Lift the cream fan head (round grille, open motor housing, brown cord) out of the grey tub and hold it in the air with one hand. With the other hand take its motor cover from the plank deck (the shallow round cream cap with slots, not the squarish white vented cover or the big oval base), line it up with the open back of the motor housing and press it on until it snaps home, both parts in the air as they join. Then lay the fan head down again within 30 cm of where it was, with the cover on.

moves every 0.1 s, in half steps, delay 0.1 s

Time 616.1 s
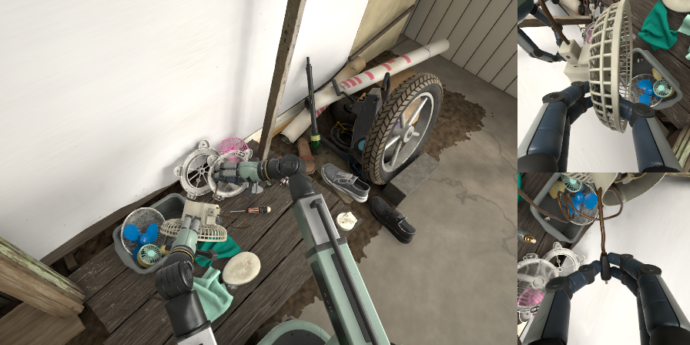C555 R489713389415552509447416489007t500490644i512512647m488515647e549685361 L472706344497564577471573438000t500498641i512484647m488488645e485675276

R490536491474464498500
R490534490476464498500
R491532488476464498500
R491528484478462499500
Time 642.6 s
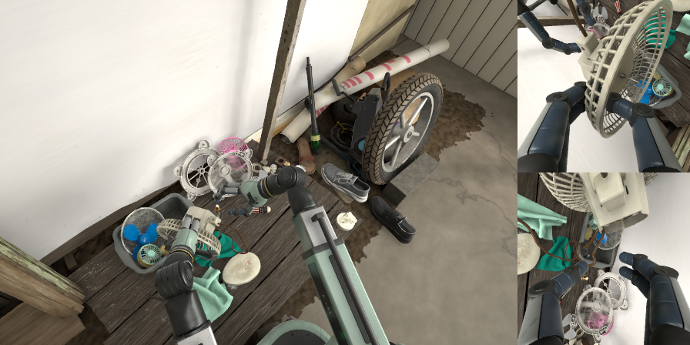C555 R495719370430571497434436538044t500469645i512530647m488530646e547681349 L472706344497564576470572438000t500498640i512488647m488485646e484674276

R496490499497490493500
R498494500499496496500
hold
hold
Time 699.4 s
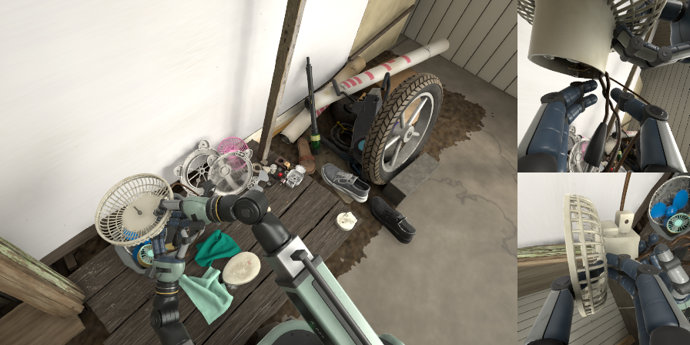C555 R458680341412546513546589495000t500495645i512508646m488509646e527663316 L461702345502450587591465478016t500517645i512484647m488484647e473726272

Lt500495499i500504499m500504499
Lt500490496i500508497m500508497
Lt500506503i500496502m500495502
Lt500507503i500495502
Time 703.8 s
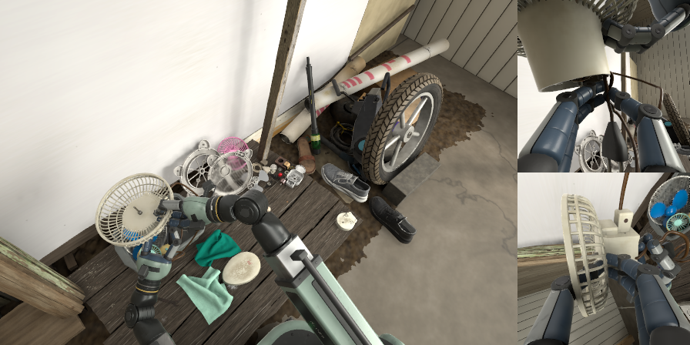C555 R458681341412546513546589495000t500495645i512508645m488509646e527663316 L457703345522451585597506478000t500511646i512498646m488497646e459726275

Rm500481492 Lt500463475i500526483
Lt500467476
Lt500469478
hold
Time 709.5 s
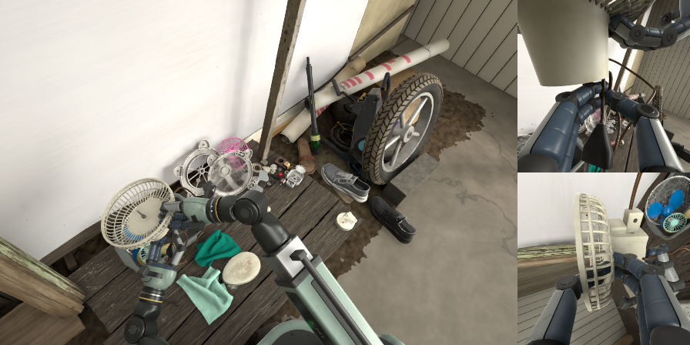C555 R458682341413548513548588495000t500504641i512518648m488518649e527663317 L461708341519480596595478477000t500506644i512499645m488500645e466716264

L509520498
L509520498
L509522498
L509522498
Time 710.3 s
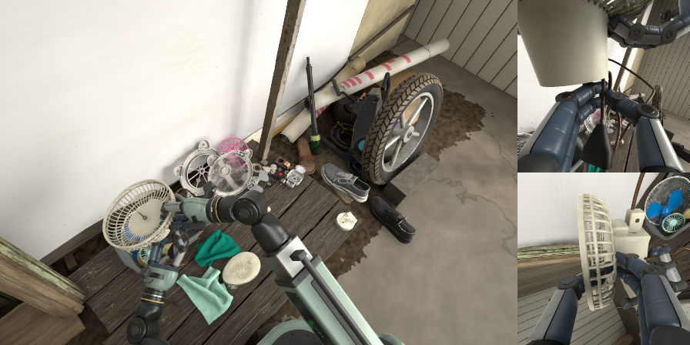C555 R458683341413548513548588495000t500507639i512521649m488521649e527664317 L462709341518479596595478477000t500506644i512499645m488500645e466717264

hold
L506516499499502496500
L508516500496504491500
L511516498495504485500
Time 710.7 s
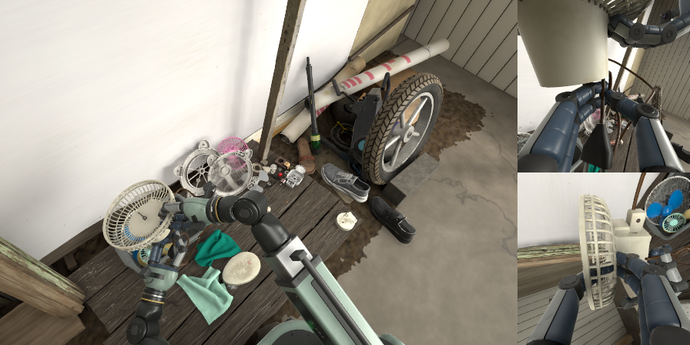C555 R458683341413548513548588495000t500508639i512522650m488522650e527664317 L462710341519479596594475476000t500506644i512499645m488500645e466717264

L511514498496504483500
L511514498496504481500
L511514498494506480500
L511514498494506480500
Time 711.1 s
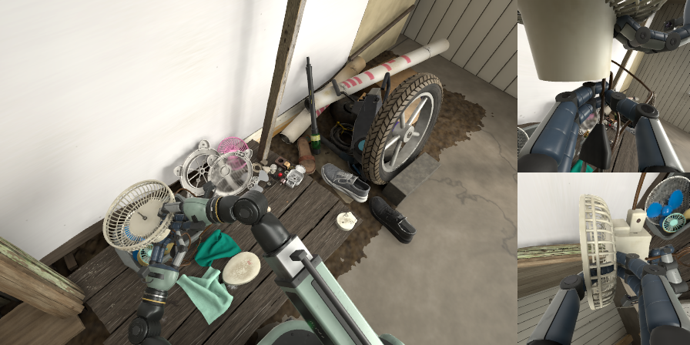C555 R458683341413548513548588495000t500508639i512522650m488522650e527663317 L463709341518479596590463475000t500506644i512499645m488500645e467717264

L511514496494506480500
L511514496495506478500
L511514498495506478500
L511514498497506479500
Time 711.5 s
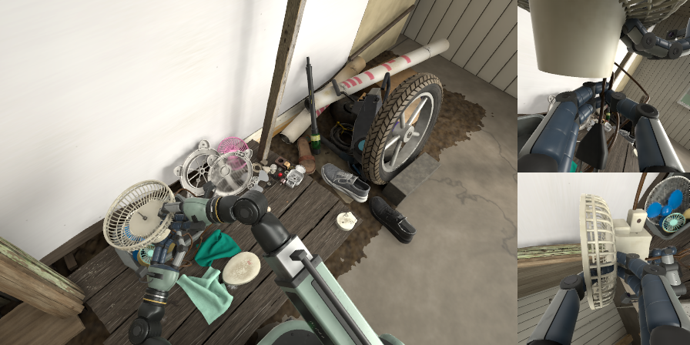C555 R458683341413548513548588495000t500508639i512522650m488522650e527663317 L463709341519480596583451474000t500506644i512499645m488500645e468717263

L511512498496504481500
L513512497495504478500
L513512499495506478500
L511514498496506481500
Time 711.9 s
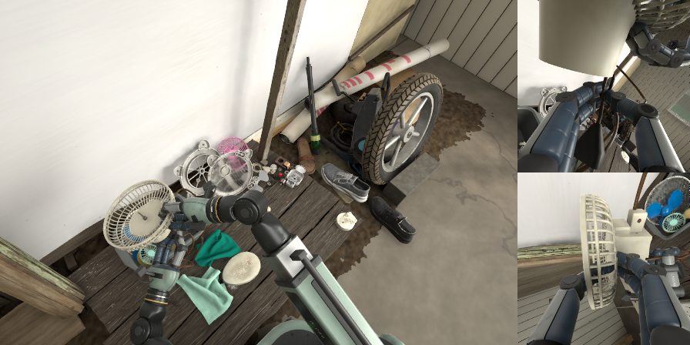C555 R458682341413548513548588495000t500509639i512523650m488522650e527663317 L464709341518480596575440473000t500506644i512499645m488500645e469717263

L511514498496504483500
hold
Rt500516487i500459480m500459479
hold
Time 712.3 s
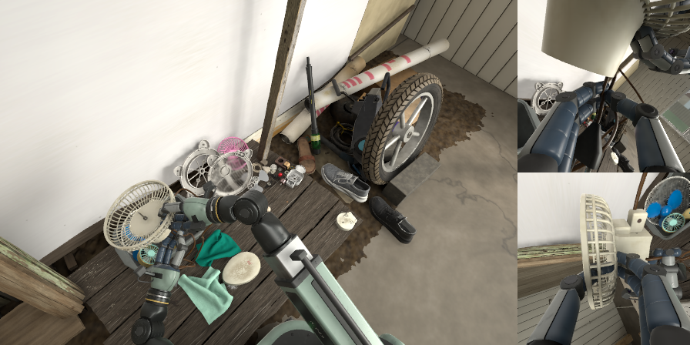C555 R459683341414548513548587495000t500508638i512523650m488522650e527663317 L465709341518480596570434473000t500506644i512500645m488500645e469717263

hold
L506514499503506503500
L504514499506512508500
L502516499509518512500
L500516498511520515500
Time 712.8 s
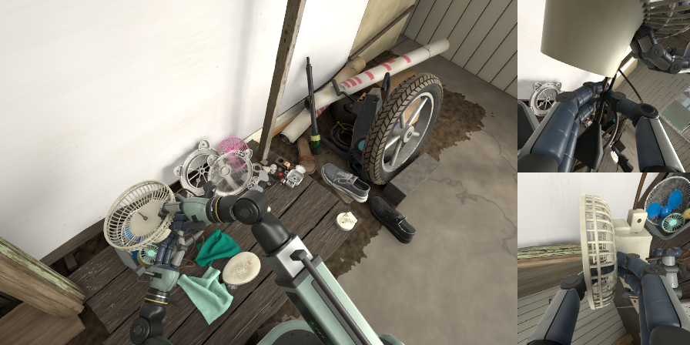C555 R459682341414548513548587495000t500508639i512523650m488522650e527663317 L464709341522478595571437469000t500506644i512499645m488500645e466718264

L500516500512522517500
L500516500512522517500
L500516502514522518500
L500516502515524516500
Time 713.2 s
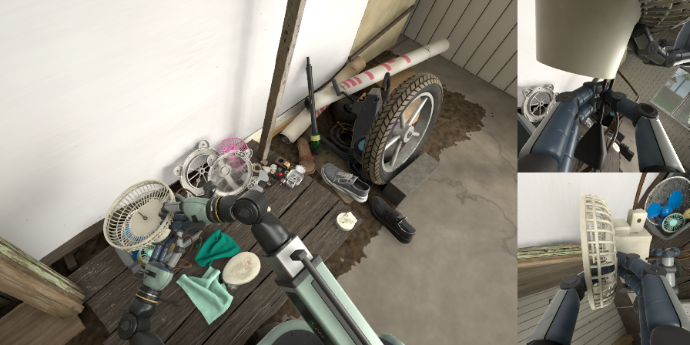C555 R458682341413548513548588495000t500509638i512523650m488523650e527663317 L464709341536474589572447455000t500506644i512499645m488500645e457721269

L500518502517524516500
L500518502517522516500
L501518502517522516500
L501518502517522516500
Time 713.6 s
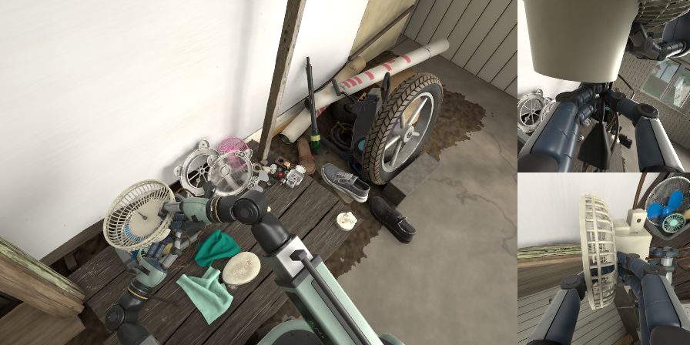C555 R458683341413548513548588495000t500508638i512523650m488522650e527663317 L463710341550469581570459441000t500506644i512500645m488501644e448723275

L501518502517522516500
L500518502519522515500m500522486
L500518502520522513500
L501518502522520513500
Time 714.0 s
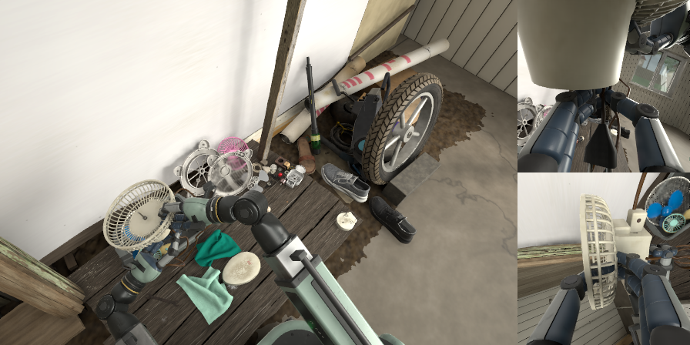C555 R458683341413548513548588495000t500509639i512523650m488523650e527664316 L462710341563466570564472429000t500506644i512500645m488501644e440726282

L501518504522520513500
L501518504522520513500
L501518502518520512500
L501518502516516510500
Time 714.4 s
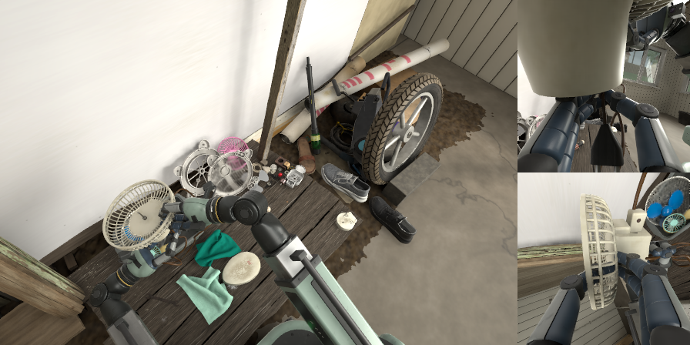C555 R458683341413548513548588495000t500509638i512523650m488523650e527664316 L462710342573462558557486419000t500506644i512499645m488501645e434728290

L504518501
hold
L506518499501502502500
hold
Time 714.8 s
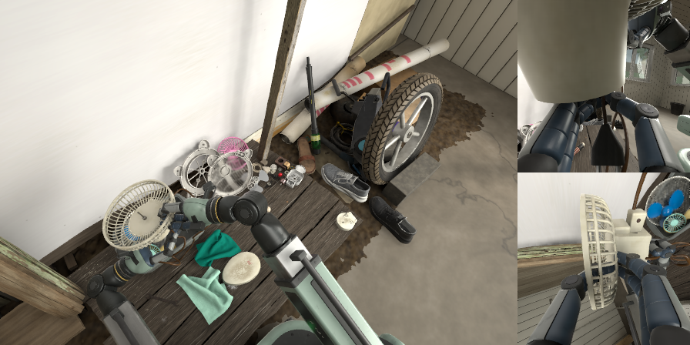C555 R458683341413548513547588495000t500509638i512523650m488523650e527664316 L462710342576462552553492416000t500506644i512499645m488501645e432728293

hold
hold
hold
hold
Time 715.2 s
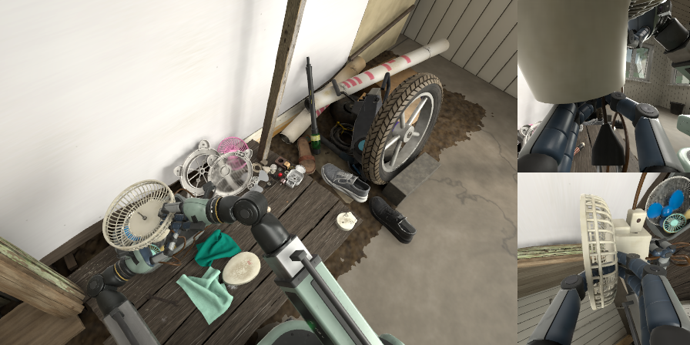C555 R458683341413548513547588495000t500509638i512523650m488523650e527664316 L462710342577462552553492416000t500506644i512499645m488501645e432728293

L505518497498496501500
L507518496494490499500
L507518496488484497500
L510518494486480497500
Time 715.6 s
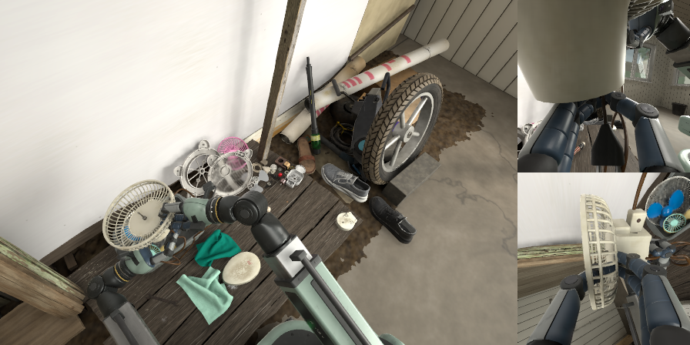C555 R458683341413548513547588495000t500509638i512523650m488523650e527664316 L462710342574462555556490418000t500506644i512499645m488501645e434728290

L510518494484476496500
L510520494485474494500
L510520494483474494500
L510520494483474494500
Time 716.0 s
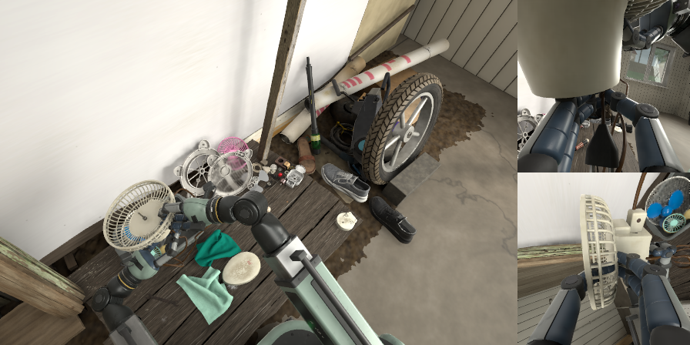C555 R458683341413548513548588495000t500509638i512523650m488523650e527664317 L462710342564465569567480428000t500506644i512499645m488501645e442726281

L510520494485474494500
L511520496485474493500
L511520496485474493500
L512522494485474493500
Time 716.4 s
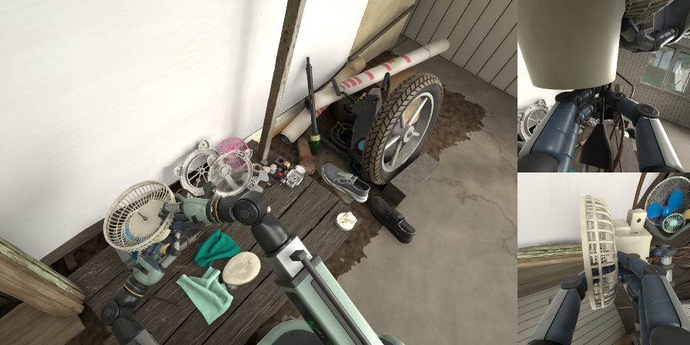C555 R458683341413548513548588495000t500509638i512523650m488524650e527664317 L463710341550469581576470442000t500506644i512499645m488501645e450723273

L512522494487474495500
L513522497486474497500
L513522497486472497500
L511522496488472497500
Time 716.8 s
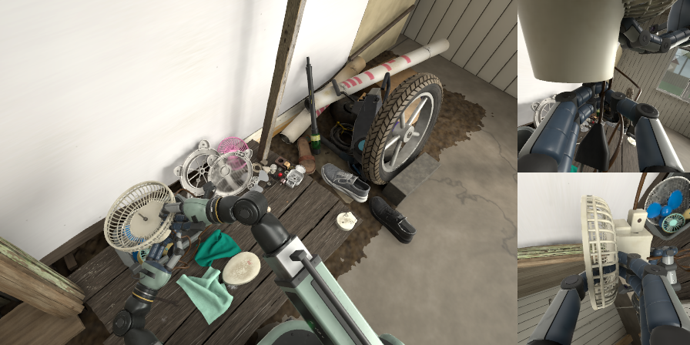C555 R458683341413548513548588495000t500510638i512524650m488525650e527664317 L463711341534474590583463458000t500506643i512499645m488501644e460721267

L511520496490474498500
Ri500457479 L511520498492480498500
L511520498494488501500
L506520499496494501500
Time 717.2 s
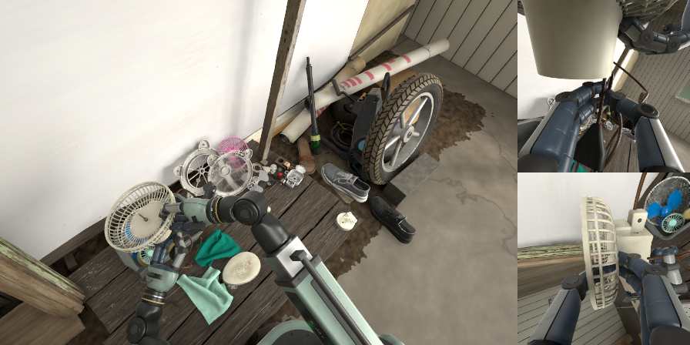C555 R458683341413548513548588495000t500510637i512525650m488525650e527664317 L463711341520478595587459472000t500505643i512499645m488501644e467719264

L506520499
hold
hold
hold
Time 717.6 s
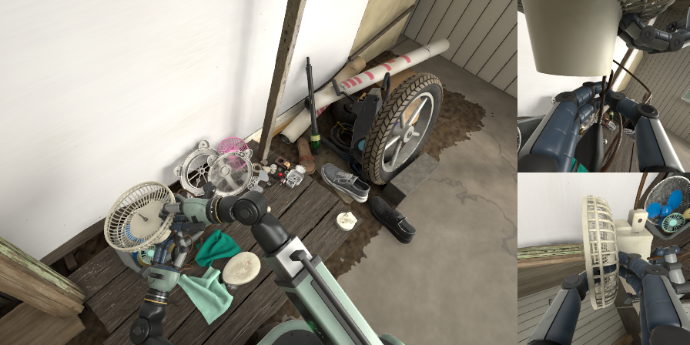C555 R458683341413548513548588495000t500511637i512525650m488525650e527664317 L463711341519480596588459474000t500505643i512499645m488501644e468719264

hold
hold
hold
hold
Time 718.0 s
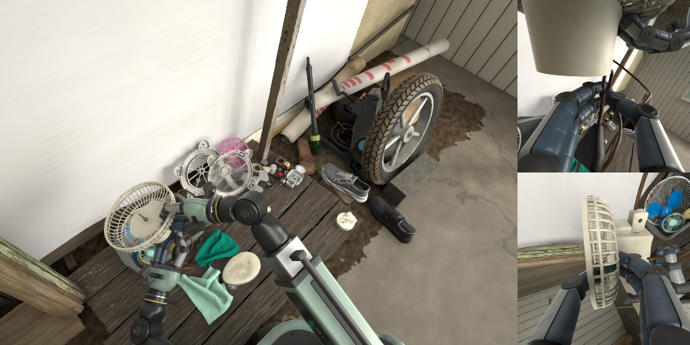C555 R458683341413548513548588495000t500511637i512525650m488525650e527664317 L463711341519480596588459474000t500505643i512499645m488501644e468719264

hold
Rt500513489
hold
hold
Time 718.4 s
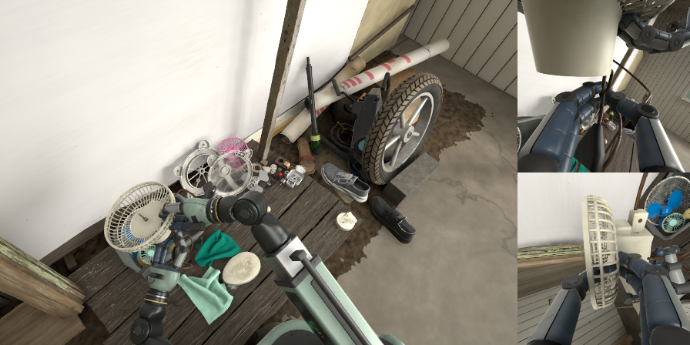C555 R458683341413548513548588495000t500511637i512525650m488525650e527664317 L463711341519480596588459474000t500505643i512499645m488501644e468719264

L504516499499500504500
L502512499501498506500
L499504498502498511500
L496500499503498513500
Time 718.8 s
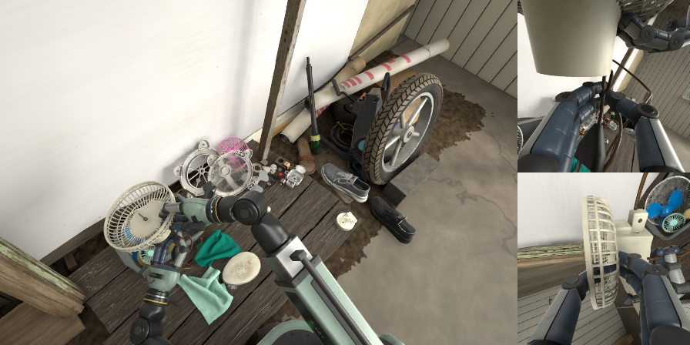C555 R458683341413548513548588495000t500511637i512525650m488525650e527664317 L463711341519480596589462475000t500505643i512499645m488501644e467718263

L494496499502498517500
L492492500502496517500
L492488500502496517500
L492486500505496515500
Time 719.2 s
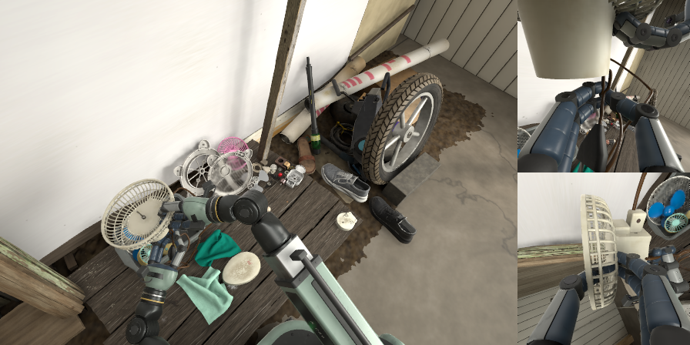C555 R458681341413547513547588495000t500509638i512522650m488522650e527663317 L461709341519480596593471476000t500505643i512499645m488501644e466716264

L492488500503498513500
Rt500517487i500462481m500462481 L494490499504498511500
L496492499
hold
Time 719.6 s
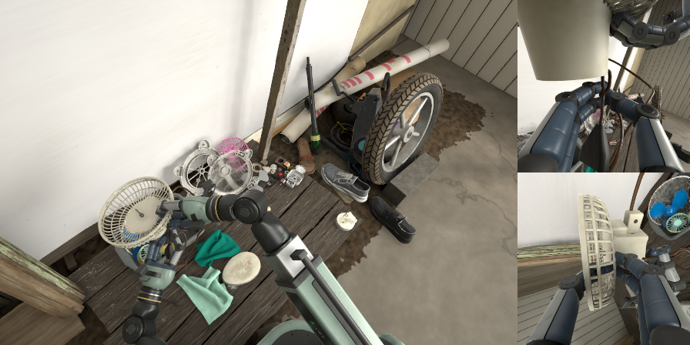C555 R458680341412546513546589495000t500506638i512520650m488519649e527662316 L460707341519480596595478477000t500505643i512499645m488501644e465715264

hold
hold
hold
hold
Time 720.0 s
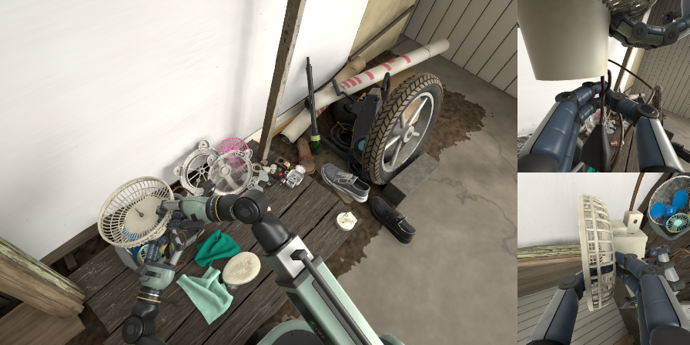C555 R458680341412546513546589495000t500506638i512519649m488519649e527662316 L460707341519480596595478477000t500505643i512499645m488501644e465715264

L502496500
hold
Rt500519486i500464482m500465482
hold
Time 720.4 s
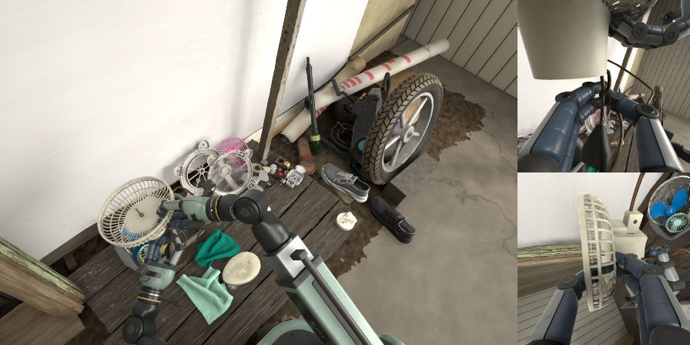C555 R458680341412547513546589495000t500507638i512520650m488519649e527662317 L460707341519480596595478477000t500505643i512499645m488501644e465715264

hold
hold
L498498500
L496496499
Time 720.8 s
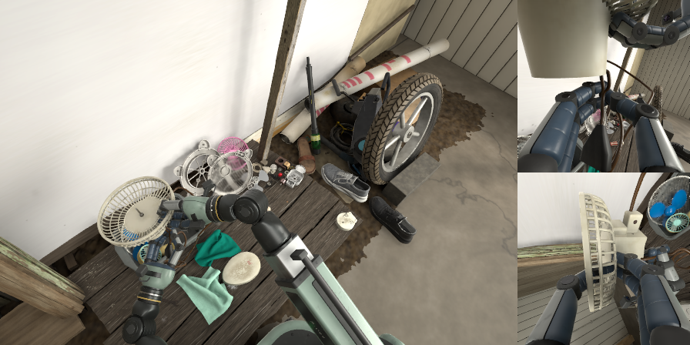C555 R458680341413547513546588495000t500506638i512519649m488518649e527662317 L460707341519480596595479477000t500505643i512499645m488501644e465715264

L496496501
L498492501
L498492500
L498490500
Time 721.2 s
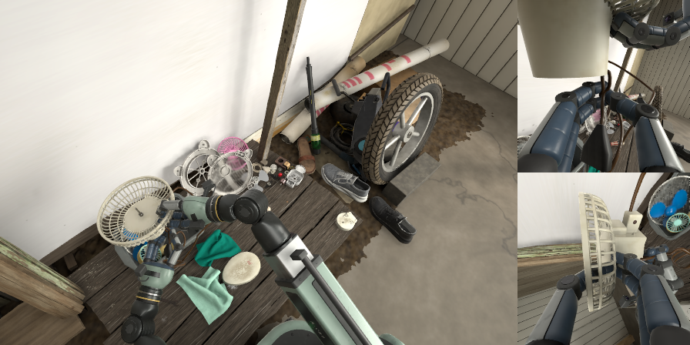C555 R458680341412546513546589495000t500506638i512519649m488518649e527662316 L459706341519480596595479477000t500505643i512499645m488501644e464715264

hold
L500492500
hold
hold
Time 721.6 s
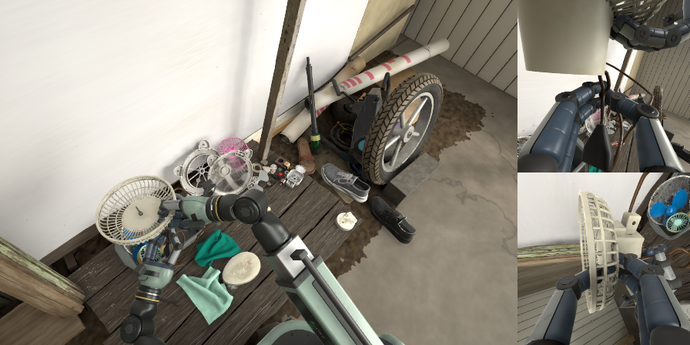C555 R458680341412546513546589495000t500507637i512519650m488518649e527662317 L459706341519480596595479477000t500505643i512499645m488501644e464715264

hold
Ri500465482m500468484
hold
hold
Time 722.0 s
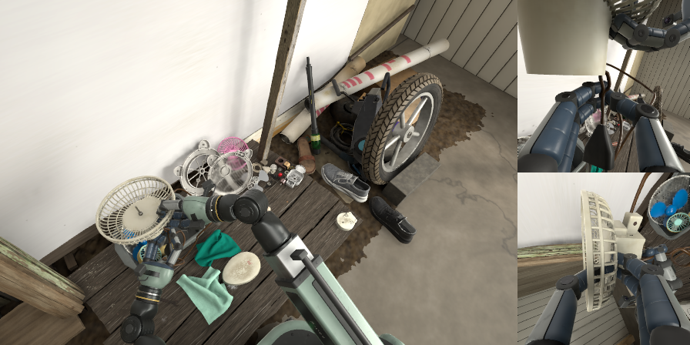C555 R458680341412546513546589495000t500507638i512520650m488517649e527662317 L459706341519480596595478477000t500505643i512499645m488501644e464714264

Ri500463481m500467483
hold
hold
Rt500521484m500468483
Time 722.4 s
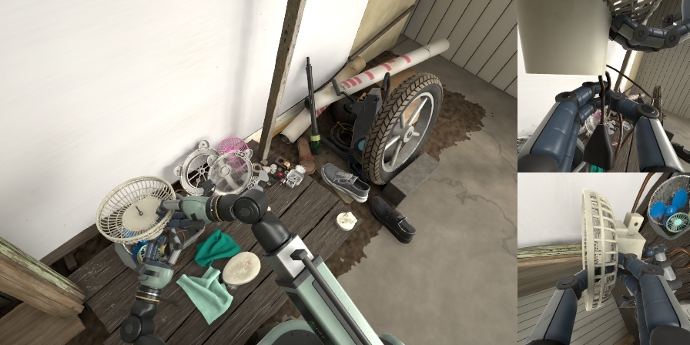C555 R458680341412546513546589495000t500504639i512519650m488516649e527662317 L459706341519480596595479477000t500505643i512499645m488501644e464714264

Ri500466482m500469484
hold
Rt500519485i500463481m500468483
hold
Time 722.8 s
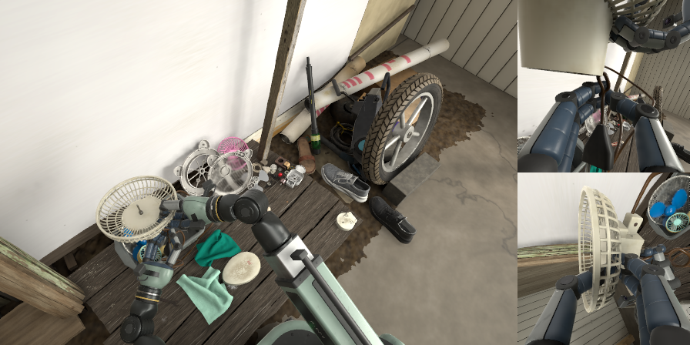C555 R458680341413547513546588495000t500507638i512520650m488517649e527662317 L459706341519480596595478477000t500505643i512499645m488501644e464714264

hold
hold
Rt500522483i500465482m500470484
Rt500520484m500469484
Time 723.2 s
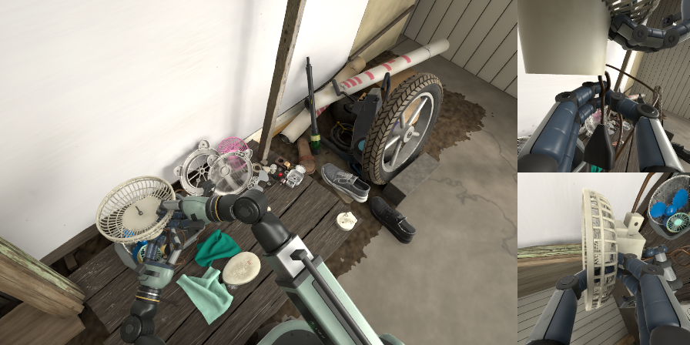C555 R458680341412546513546589495000t500507638i512520650m488517649e527662317 L459706341519480596595479477000t500505643i512499645m488501644e464714264

hold
hold
hold
Rt500521484
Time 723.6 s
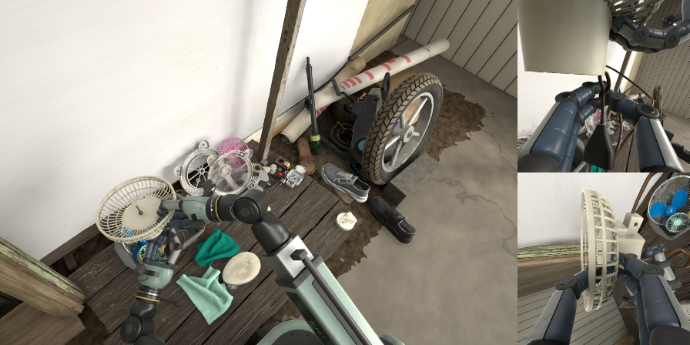C555 R458680341412546513546589495000t500505638i512519649m488516649e527662317 L459706341519480596595479477000t500505643i512499645m488501644e464714264

hold
L500498500
L502500500
L501500502
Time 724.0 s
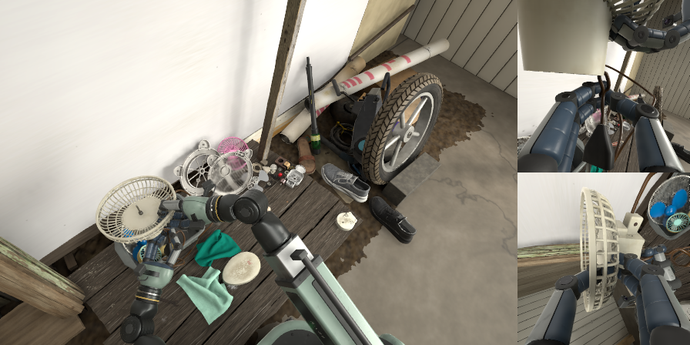C555 R458680341412547513546589495000t500506638i512519649m488516649e527662317 L459706341519480596595479477000t500505643i512499645m488501644e464715264

L503502503
L503500505
L503500507
L501498506
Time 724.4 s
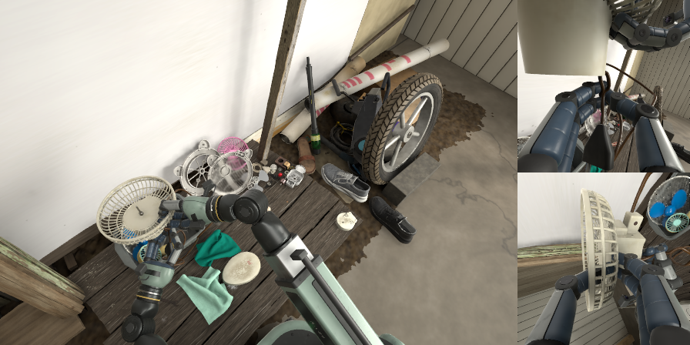C555 R458680341413547513546588495000t500506638i512519649m488517649e527662317 L460706342519480596595479477000t500505643i512499645m488501644e464715265

L501496506
L501496506
L500496508
hold
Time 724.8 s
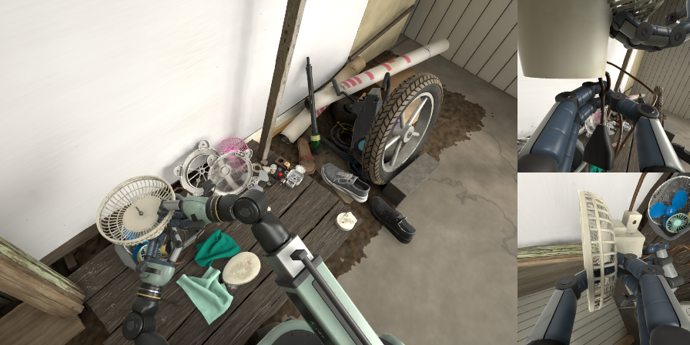C555 R458680341412546513546589495000t500506638i512519649m488518649e527663317 L460706343519480596595479477000t500505643i512499645m488501644e464715266

L501496506
hold
hold
hold
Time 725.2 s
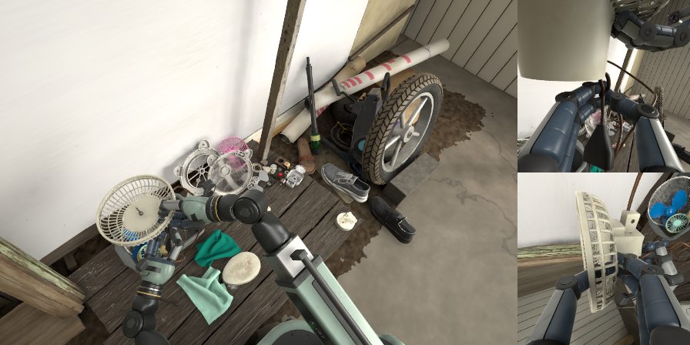C555 R458680341412546513546589495000t500506638i512518649m488518649e527662316 L460706344519480596595479477000t500505643i512499645m488501644e464715267

hold
hold
hold
Rt500521483i500466483
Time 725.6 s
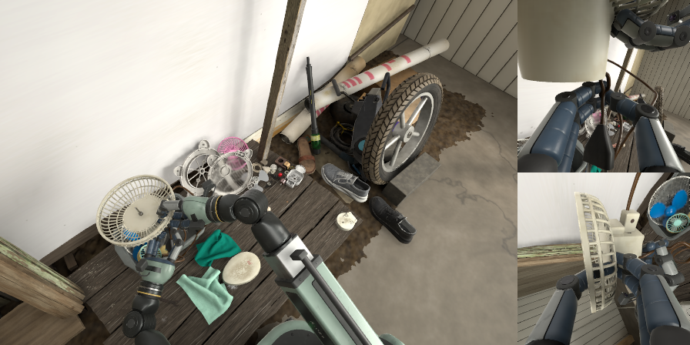C555 R458680341412546513546589495000t500506638i512518649m488518649e527663316 L460706344519480596595479477000t500505643i512499645m488501644e464715267

hold
hold
L502498499
L503498497t500476484i500520488m500516489
